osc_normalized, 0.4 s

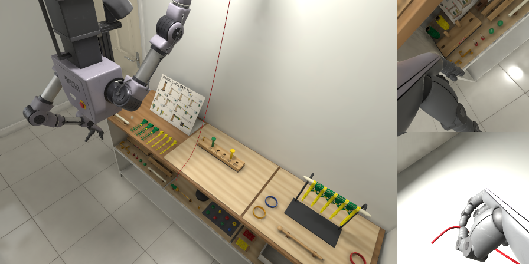R 536 -372 2035, 84 37 40, 28 -92 25, 0, tips 16 40 108, 21 53 109, 5 44 65, -12 42 57, -28 40 52. L 45 295 740, -39 5 -92, -92 4 39, 96, tips 15 12 123, 26 -105 124, 5 -106 125, -16 -106 122, -40 -102 103. Base. Camera -446 -991 2012, 58 43 -69, 65 -76 7

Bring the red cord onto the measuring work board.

[0.157, -0.001, -0.208, -0.051, 0.125, -0.024, 0.99, 0.000, 0.000, 0.000, 0.000, 0.000, 0.000, 0.000, 0.000, 0.000, 0.000, 0.000, 0.000, 0.000, 0.000, 0.000, 0.000, 0.000, 0.000, 0.000, 0.000, 0.000, -1.00, 0.000, 0.000, 0.000, 0.000, 0.000, 0.000, 0.000, 0.000, 0.000, 0.000, 0.000, 0.000, 0.000, 0.000, 0.000, 0.000, 0.000, 0.000]
